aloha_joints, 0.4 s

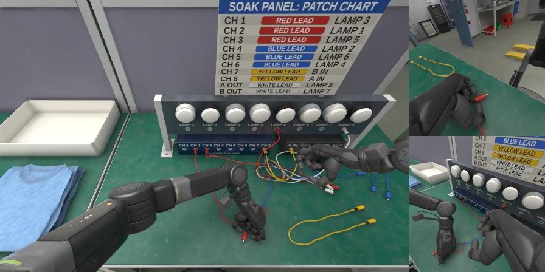R joints 9 89 -24 122 104 -38 13, 346 -276 1028, -20 46 -86, 95 30 -5, 13, tips 17 27 106, 17 67 107, 6 44 74, -10 40 66, -22 39 59. L joints 47 -7 -83 55 92 -75 -58, 256 -140 796, -36 20 -91, 48 88 0, 12, tips 18 -27 106, 18 -66 107, 6 -43 75, -10 -40 66, -22 -39 60. Torso joints 393. Base. Head 0 47. Camera 70 -3 1485, 68 0 -73, 0 -100 0
[0.823, -0.121, -1.441, 0.953, 1.613, -1.302, -1.017, 0.13, 0.018, -0.027, 0.106, 0.018, -0.066, 0.107, 0.006, -0.043, 0.075, -0.010, -0.040, 0.066, -0.022, -0.039, 0.060, 0.154, 1.557, -0.419, 2.123, 1.811, -0.662, 0.233, 0.13, 0.017, 0.027, 0.106, 0.017, 0.067, 0.107, 0.006, 0.044, 0.074, -0.010, 0.040, 0.066, -0.022, 0.039, 0.059, 0.393, 0.000, 0.000, 0.000, 0.001, 0.821]

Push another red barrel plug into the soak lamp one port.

[0.822, -0.123, -1.449, 0.943, 1.617, -1.295, -1.024, 0.08, 0.017, -0.032, 0.107, 0.018, -0.062, 0.108, 0.006, -0.043, 0.075, -0.010, -0.040, 0.067, -0.020, -0.039, 0.059, 0.155, 1.558, -0.419, 2.122, 1.816, -0.662, 0.229, 0.13, 0.017, 0.027, 0.106, 0.017, 0.067, 0.107, 0.006, 0.044, 0.074, -0.010, 0.041, 0.066, -0.021, 0.040, 0.059, 0.392, 0.000, 0.000, 0.000, 0.000, 0.820]
